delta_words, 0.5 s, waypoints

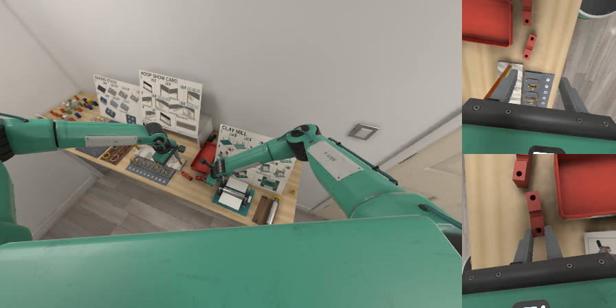R -138 807 393, -48 87 15, 30 0 95, 19. L -285 645 399, 1 100 0, -40 0 -92, 68. Base. Camera 840, 0 82 58, 100 0 0

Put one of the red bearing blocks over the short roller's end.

R right 11 up 135 near 8 ccw 20 tipright 1 close 19 L left 21 near 19 tipaway 0 B500500500
